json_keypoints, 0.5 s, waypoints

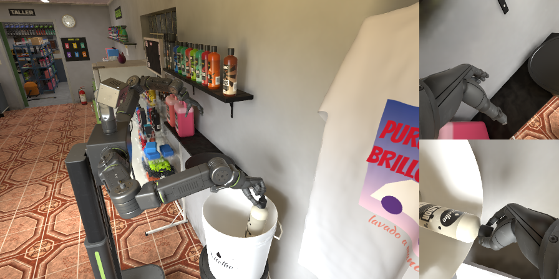R 581 -563 173, 44 -53 -72, 77 64 0, 14, tips 14 20 104, 14 57 105, 5 38 53, -9 36 47, -19 35 42. L 506 208 240, 0 0 -100, -100 0 0, 81, tips 13 10 103, 18 -89 104, 3 -89 105, -11 -90 102, -24 -88 86. Camera 239 -1158 714, 23 88 -42, 97 -26 0
{"right": {"points": [527.4, -499.4, 259.2, 567.7, -574.0, 172.6, 593.9, -552.2, 172.7], "thumb": [13.5, 20.5, 104.5], "index": [14.4, 56.5, 105.2], "middle": [5.5, 37.7, 52.9], "ring": [-8.6, 36.0, 46.6], "little": [-18.5, 34.8, 42.3]}, "left": {"points": [505.9, 208.3, 360.0, 455.4, 208.4, 240.1, 556.0, 208.5, 239.9], "thumb": [12.6, 10.3, 103.3], "index": [17.8, -89.0, 104.3], "middle": [3.3, -89.5, 105.3], "ring": [-10.6, -90.1, 102.1], "little": [-23.6, -87.9, 85.7]}}

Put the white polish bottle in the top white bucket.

{"right": {"points": [535.6, -507.9, 172.8, 572.2, -567.4, 74.7, 587.5, -554.7, 74.7], "thumb": [14.1, 40.5, 98.4], "index": [15.9, 37.4, 98.4], "middle": [5.5, 37.7, 52.8], "ring": [-8.9, 35.3, 47.2], "little": [-18.3, 34.8, 42.2]}, "left": {"points": [504.9, 209.1, 360.2, 454.5, 209.0, 240.2, 555.1, 209.1, 240.1]}}
